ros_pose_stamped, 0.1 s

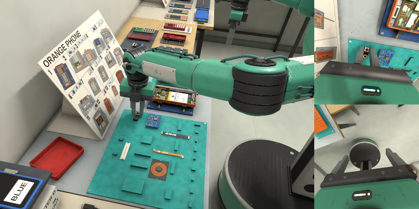R 439 -105 959, 0 0 -100, 0 -100 0, 110. L 680 380 825, 0 0 -100, -99 -16 0, 18. Base. Camera 423 982 1406, 23 -73 -64, -94 -34 6
right_pose: {position: {x: 0.4395, y: -0.1046, z: 0.9589}, orientation: {x: 1.000, y: 0.000, z: -0.001, w: 0.001}}
right_gripper: {position: 0.1100}
left_pose: {position: {x: 0.6802, y: 0.3798, z: 0.8246}, orientation: {x: 0.761, y: -0.649, z: 0.002, w: 0.001}}
left_gripper: {position: 0.0177}
base: {forward: 0.0000, left: 0.0000, turn_left: 0.000}

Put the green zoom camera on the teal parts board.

right_pose: {position: {x: 0.4393, y: -0.1044, z: 0.9589}, orientation: {x: 1.000, y: 0.000, z: -0.001, w: 0.001}}
left_pose: {position: {x: 0.6795, y: 0.3766, z: 0.8449}, orientation: {x: 0.761, y: -0.649, z: 0.002, w: 0.001}}
base: {forward: -0.0001, left: -0.0001, turn_left: 0.000}
